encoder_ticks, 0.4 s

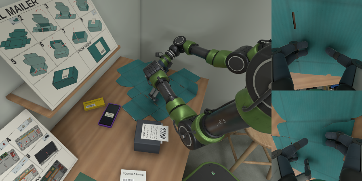R joints -3 35 49 63 -84 75, 684 -44 31, 13 38 -91, 13 -92 -37, 42, tips 0 -30 129, 12 29 131, -12 29 131. L joints -14 16 82 36 -85 109, 556 38 5, 0 3 -100, 7 -100 -3, 42, tips 0 30 130, 12 -29 131, -12 -29 131. Torso joints 578. Camera 62 541 740, 59 -41 -70, -58 -82 -1
2018,2448,2600,2761,1097,2902,42,0,-30,129,12,29,131,-12,29,131,1888,2231,2980,2463,1080,3285,42,0,30,130,12,-29,131,-12,-29,131,578

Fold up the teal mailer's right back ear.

2051,2374,2769,2758,1024,2970,42,0,-30,130,12,29,131,-12,29,131,1884,2230,2966,2449,1086,3282,44,0,32,132,12,-28,130,-12,-29,131,577
